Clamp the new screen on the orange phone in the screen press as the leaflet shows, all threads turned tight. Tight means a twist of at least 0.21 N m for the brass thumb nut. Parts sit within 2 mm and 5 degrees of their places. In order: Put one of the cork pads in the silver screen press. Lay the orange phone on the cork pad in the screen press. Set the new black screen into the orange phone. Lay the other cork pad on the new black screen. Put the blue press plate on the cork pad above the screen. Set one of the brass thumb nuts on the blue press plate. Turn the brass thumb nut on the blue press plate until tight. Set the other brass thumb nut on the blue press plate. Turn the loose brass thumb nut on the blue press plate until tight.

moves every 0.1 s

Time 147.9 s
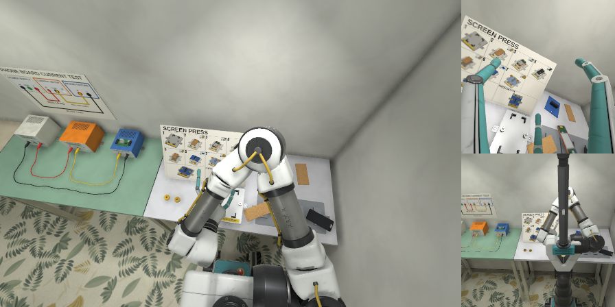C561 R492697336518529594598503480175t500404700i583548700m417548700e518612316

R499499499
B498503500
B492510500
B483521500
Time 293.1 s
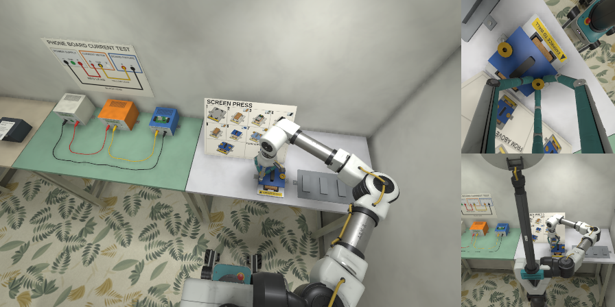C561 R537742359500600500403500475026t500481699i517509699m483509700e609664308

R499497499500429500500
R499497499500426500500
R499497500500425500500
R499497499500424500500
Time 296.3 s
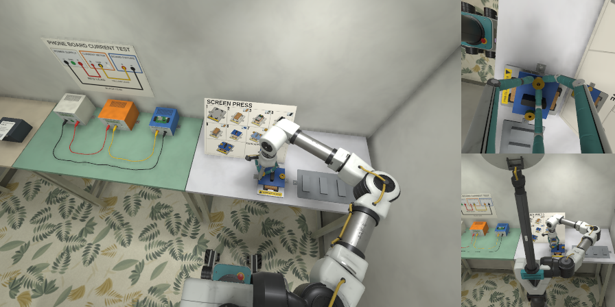C561 R536742359500600500551500586022t500482699i516508699m486510698e609663308

R499499500500573500500i484493495m512492496
R499499500500573500500
R499499499500573500500m513491495
R499499499500573499500e500500500
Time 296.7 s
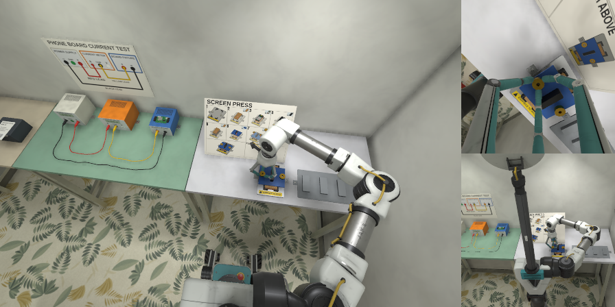C561 R536742359500600500599500517021t500483699i515507699m485510699e609663308

R499499499500573499500t500506498i489498497m509493497
R499499499500573499500m508493497
R499499499500573500500
R499499499500573500500
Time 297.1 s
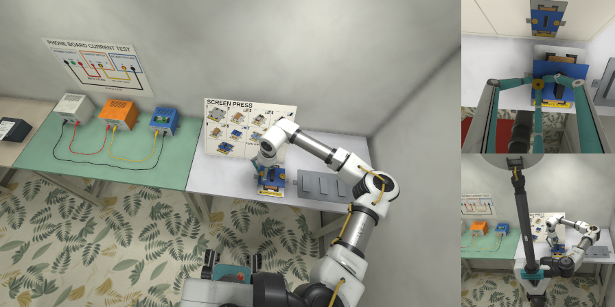C561 R537742359500600500577500436022t500483698i515508699m485509699e609663308

R499499498500573500500e501502499
R499499498500569500500t500505499i491499498m506494498
R499499499500549500500t500501499i497500499m502498499
R498498499500523500500t500499500i500502500m499499500
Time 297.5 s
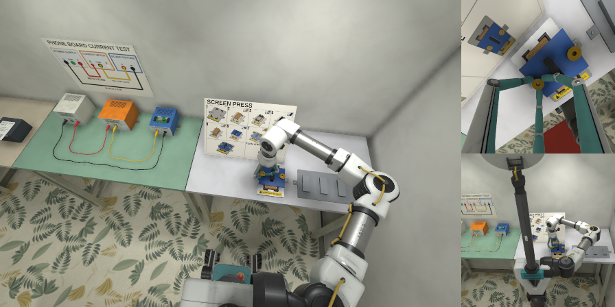C561 R537742359500600500509500400022t500482698i517504699m487512699e609663308

R498498499500491499500t500498500i500504500m497499500
R498498499500466500500t500498500i500504500m497499500
R499499499500452500500i500502500m497500500
R499500499500449500500i500501500
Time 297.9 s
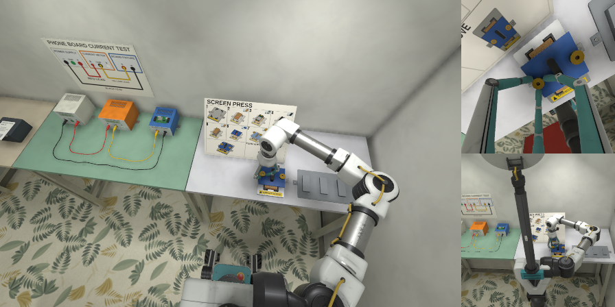C561 R536742359500600499534499406027t500480698i518509699m483511699e609664308

R499500499501463500500m499500500
R499500499
Ri502501500
Rt500499501i502502500m499500500
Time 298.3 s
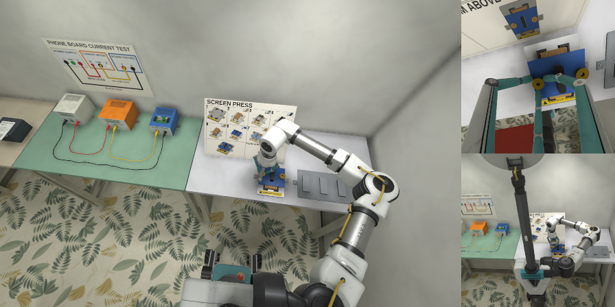C561 R537742359500600500562500422028t500480698i518509699m482511699e609664308

hold
Rt500499501
Rt500504500i495499500m504497500
Rt500510500i491496500m509494500
Rt500504499i495498499m504497499
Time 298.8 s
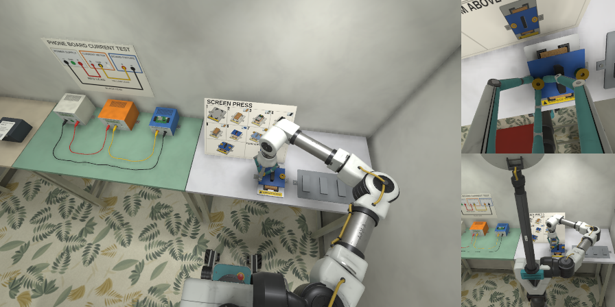C561 R537742359500600500562500422023t500482700i516509700m484509700e609664308

Rt500513495i484491493m516491493
Rt500523490i470482485m529483485
Rt500530487i463478480m536480481
R499498499500504500500
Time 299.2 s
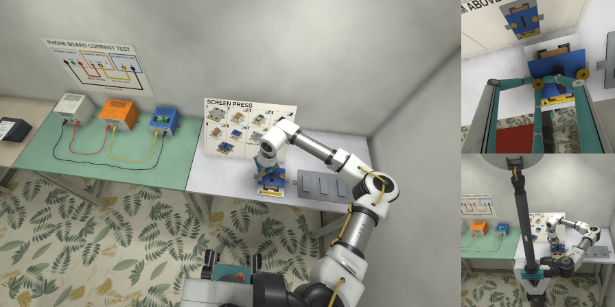C561 R537743359500600500562500422020t500484698i515509699m486507698e609664308

R499498499500512500500t500528488e499497501
R500498499500520500500
R500498499500524500500t500527489
R500498499500525500500
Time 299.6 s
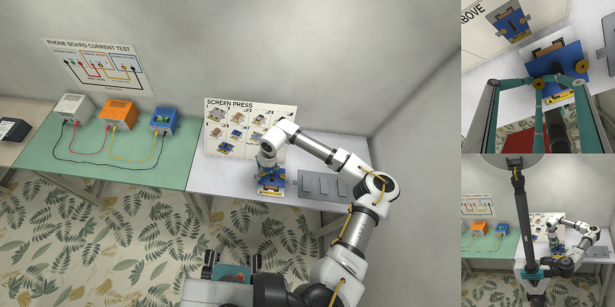C561 R536742359500600500544500410020t500484698i517506699m488510698e609663308

R500498499500525500500i461482481m532479483
R501498499500526499500
R501498499500526499500i459484480m529477483
R501498499500526500500
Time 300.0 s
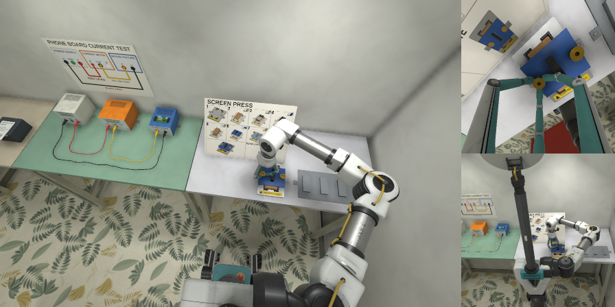C561 R536742359500600500516500401020t500484698i518506699m490510698e609663308

R501498499500526500500i458485480m528476483
R502498499500523500500
R501498498500518500500i457487480m527474484
R499498498500513500500t501524491i462491484m526473485
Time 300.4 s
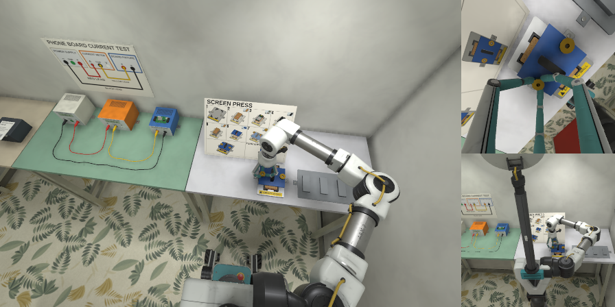C561 R537742359500600500491500400019t500485698i515503698m489513698e609664308

R498498498500510500500t501525490i461492483m528471483
R498498498500509500500t501527489i459492481m529469481
R498498499500509500500t501527489i459493481m528468481
R498498498500512500500t501527489i458495481m528467481
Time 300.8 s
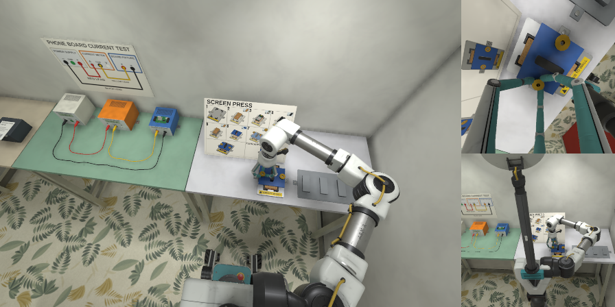C561 R537742359500600500480500402019t500485698i515502698m489513698e609664307

R498498498500517500500t501526489m527465481
R498498498500519500500t501526489i457497481m526464481
R498498498500516500500t501526489i457498481m525463481
R497498499500512500500t501526490i456500482m524462481
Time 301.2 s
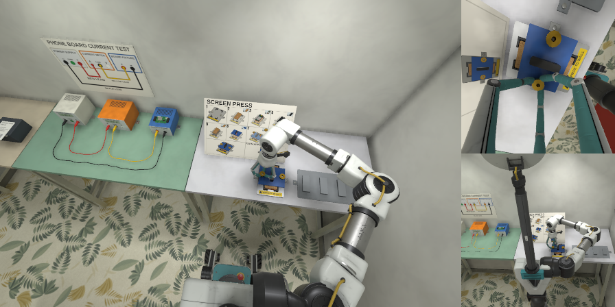C561 R537742359500600500462500407019t500485697i515502697m489514698e609664307

R497498499500510500500
R499499499500498500500t501526490i456502482m524460481
Rt501526490i456503482m523459481
Rt501526490m523458480
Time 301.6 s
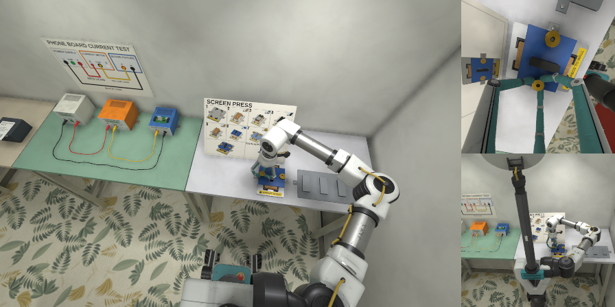C561 R537742359499600500463500407019t500485697i514503697m488513698e609664308

Rt501526490i456504482m523457480
hold
R497498499t501516494i473498490m519475489
R496496499t500503499i495500499m503495499
R495495499t500499500i501500500m499500500
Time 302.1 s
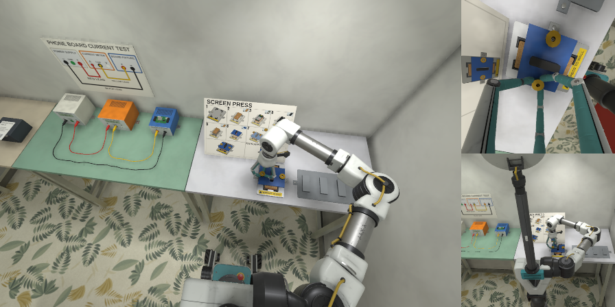C561 R537742359499600500463500407021t500483698i516502698m488514698e609664308

Rt500499500i501502500m498501500
Rt500499500m497501500
Ri498502499m498501500
hold
Ri496502499
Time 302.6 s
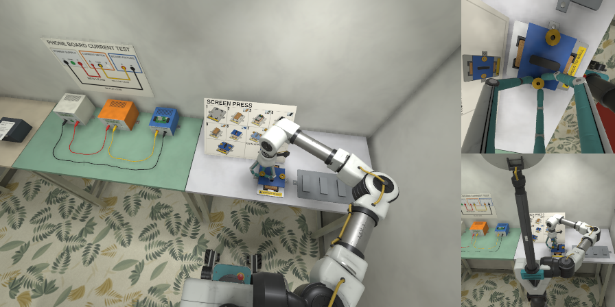C561 R536742359499600500463500407026t500481697i519504698m485515698e609664308

Rt500501499
Ri495502499
hold
R498495499i494502499
R498492499
R498487499
R499483499i493500498
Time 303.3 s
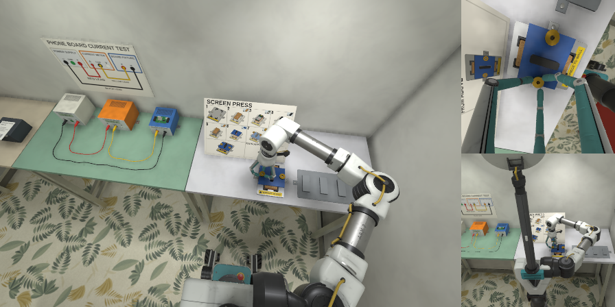C561 R536740359499600500463500407025t500482697i517507698m485515698e609663308

R499481499t500501500
R500480499t500497501i505503501m497499500
R498477493504500500500t500490502i513508502m491501501
R498475484510500501500t500484502i517511502m486504501
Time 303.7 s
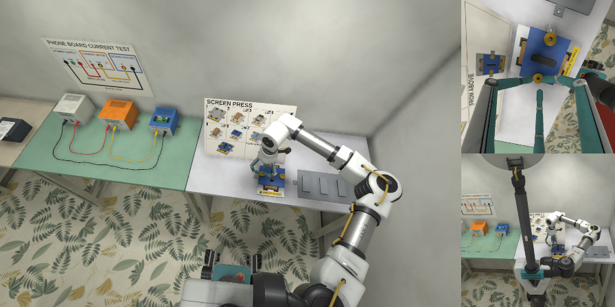C561 R536733358499600501463501407030t500478698i518509698m482514699e609660307

R496468470516500502500t500481502i518511502m483507501
R495461458521500503500t500482500i515510501m484507500
R494458455522500503500t500489500
R494461456521500503500
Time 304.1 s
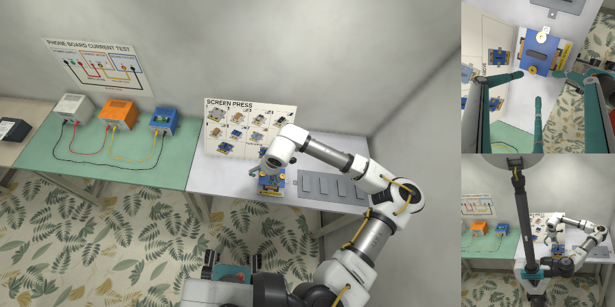C561 R535721349497597523462520410074t500456699i537521700m463522699e619655299

R495469465518500502500t500499500e519485476
R496478474514500502500e513488481
R497487485509500501500
R497493492
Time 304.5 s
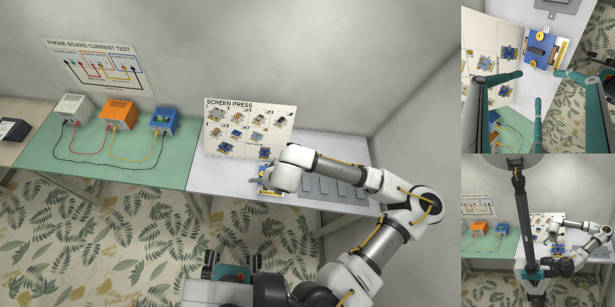C561 R533712340494591541461536415077t500455699i539522700m461522699e624650293

hold
hold
R499499499
hold
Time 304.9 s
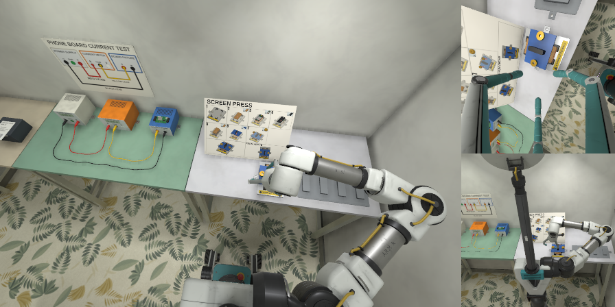C561 R533712340494591542461537415077t500455699i539522700m461522699e624650293

hold
hold
hold
hold
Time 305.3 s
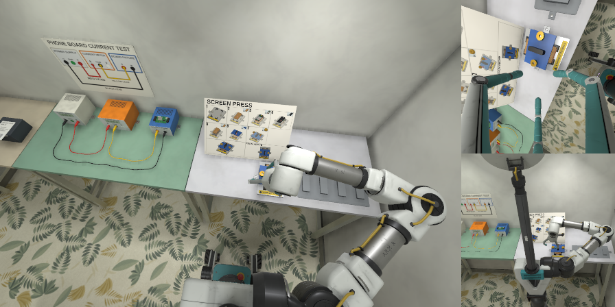C561 R533712340494591542461537415077t500455699i539522700m461522699e624650293

hold
